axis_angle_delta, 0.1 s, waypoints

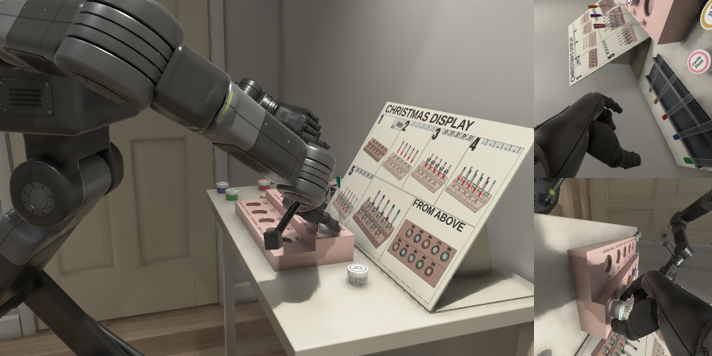R 491 -54 68, 55 53 -64, -69 72 0, 20, tips 14 22 125, 15 69 126, 7 45 63, -10 43 56, -22 42 51. L 458 361 140, 64 51 -57, -62 78 0, 53, tips 15 -2 125, 15 -96 126, 7 -43 74, -10 -40 66, -22 -39 59. Base. Camera 488 -840 367, -13 96 -26, 99 13 0

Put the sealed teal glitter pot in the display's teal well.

right position: -0.2 -0.3 1.0; rotation: -0.55 0.39 -0.74 0.4; gripper: 2.3; thumb: 0.0 -0.1 0.0; index: 0.0 0.4 0.0; middle: 0.0 0.0 0.0; ring: 0.0 0.0 0.0; little: 0.1 -0.1 0.0
left position: -2.8 -2.7 -0.7; rotation: -0.33 0.64 -0.69 9.8; gripper: 3.5; thumb: 0.0 -1.5 0.0; index: 0.0 1.5 0.0; middle: 0.0 0.0 0.0; ring: 0.0 0.0 -0.1; little: 0.0 0.0 0.0
base: 0.0 0.0 0.0
